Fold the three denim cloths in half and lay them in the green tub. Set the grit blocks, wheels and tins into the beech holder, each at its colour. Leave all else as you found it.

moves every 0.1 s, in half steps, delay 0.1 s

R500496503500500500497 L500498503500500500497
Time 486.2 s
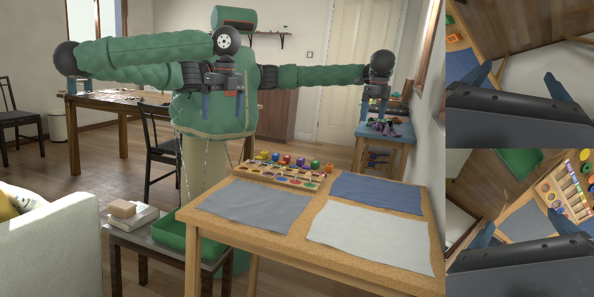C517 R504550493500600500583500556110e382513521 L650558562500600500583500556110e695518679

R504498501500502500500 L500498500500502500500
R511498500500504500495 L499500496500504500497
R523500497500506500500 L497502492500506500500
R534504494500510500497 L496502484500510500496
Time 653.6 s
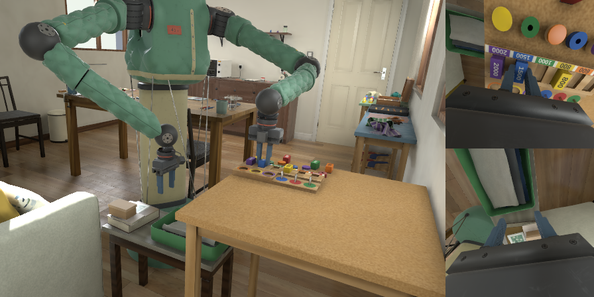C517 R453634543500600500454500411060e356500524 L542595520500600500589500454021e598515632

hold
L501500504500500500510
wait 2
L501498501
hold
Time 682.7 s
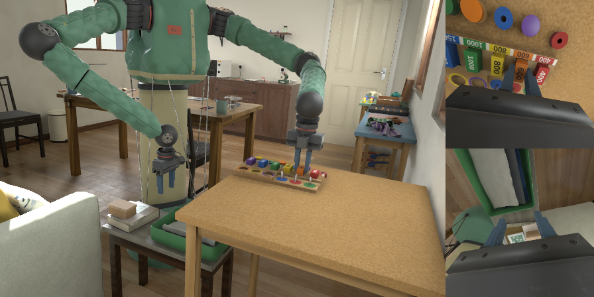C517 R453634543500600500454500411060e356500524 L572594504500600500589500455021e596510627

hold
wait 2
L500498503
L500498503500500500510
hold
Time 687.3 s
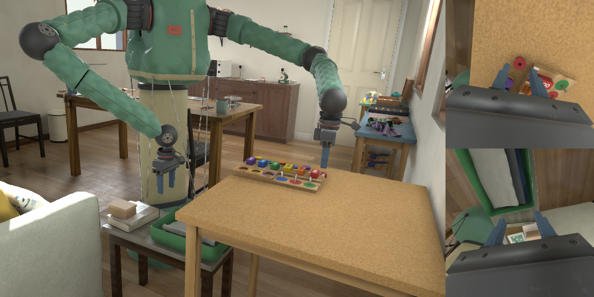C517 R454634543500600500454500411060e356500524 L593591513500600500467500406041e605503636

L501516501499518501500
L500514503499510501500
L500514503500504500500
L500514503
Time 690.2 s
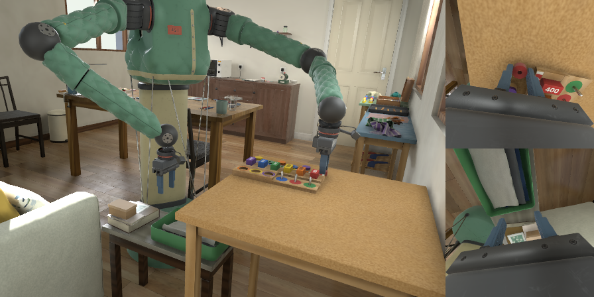C517 R454634543500600500454500411060e356500524 L593597513500600500454500411029e604505635

L496460499
L490458496
L482460487
L472468480e477490463
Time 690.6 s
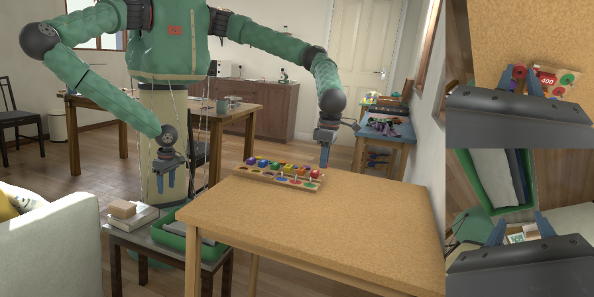C517 R454634543500600500454500411060e356500524 L592590512500600500455500411029e606502635

L462478473
L460488469
L457496466
L457496466
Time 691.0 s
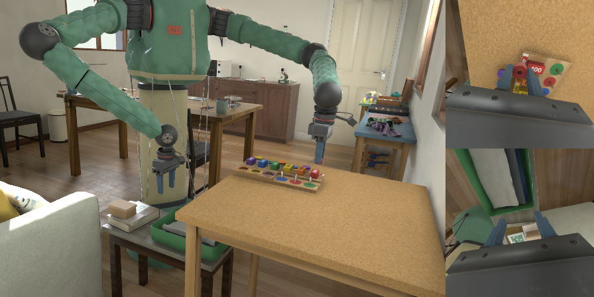C517 R453634543500600500454500411060e356500524 L586586507500600500454500411029e602500630

L457496469
L457496469
L459498471
L460498472e453506451
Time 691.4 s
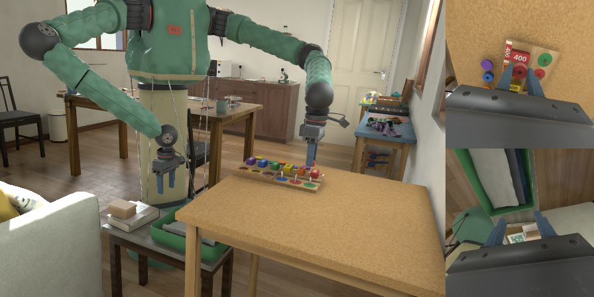C517 R453634543500600500454500411060e356500524 L577586500500600500454500411029e596501623

L463498472e453504454
L467496473e453506456
L469498478
L474500483
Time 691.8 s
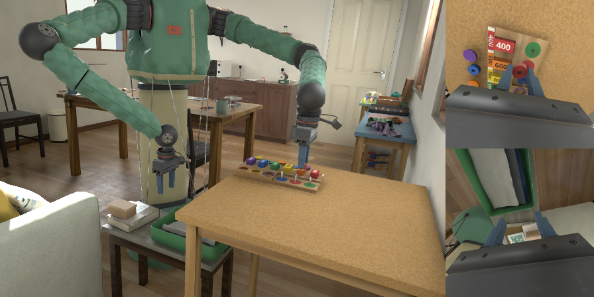C517 R453634543500600500454500411060e356500524 L569586493500600500454500411029e590501616

L480506489
L490510493
L496510499
L497506500499500501500
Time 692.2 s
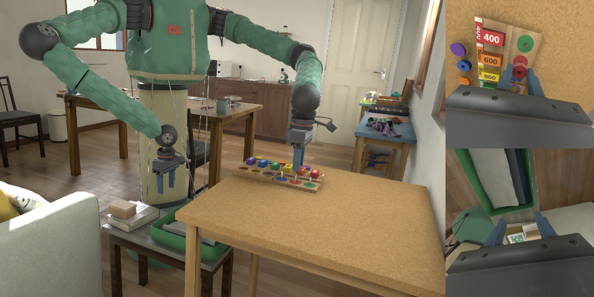C517 R453634543500600500454500411060e356500524 L565588490500600500454500411029e586502612

L500502503
hold
hold
hold
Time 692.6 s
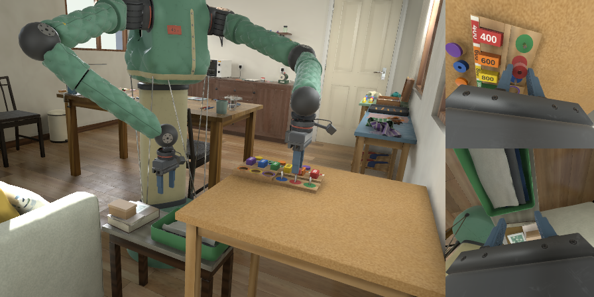C517 R453634543500600500454500411060e356500524 L564589490500600500454500411029e586503612

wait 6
L500498503
L500500503
L500502503
L500504503
L501506504
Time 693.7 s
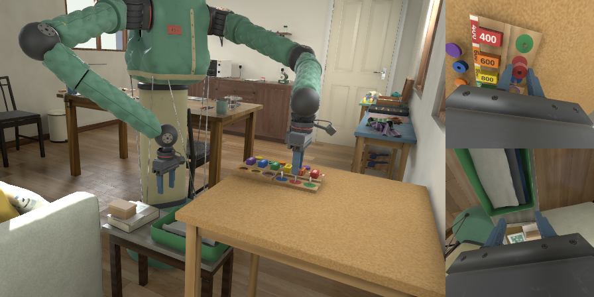C517 R453634543500600500454500411060e356500524 L564590490500600500454500411029e585503612

L501506504
L501506504
L500506503
L501506501
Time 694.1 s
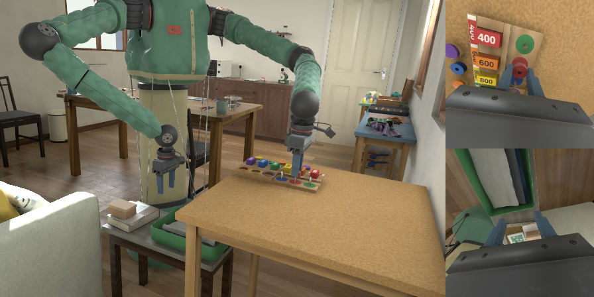C517 R453634543500600500454500411060e356500524 L564592490500600500454500411029e585504612

L501502501
L500500503
hold
hold
